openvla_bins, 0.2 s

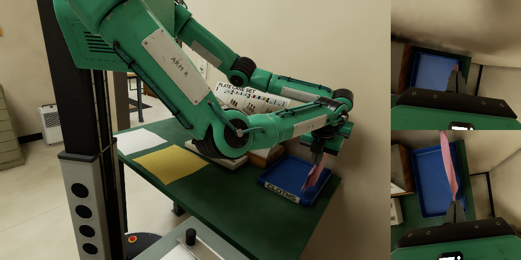R 417 110 732, 17 79 59, 73 30 -62, 2. L 549 63 867, 18 79 59, 73 29 -61, 2. Base. Camera 507, 6 -92 -38

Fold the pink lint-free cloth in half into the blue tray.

130 136 129 128 128 128 0 130 136 129 128 128 128 0 128 128 128
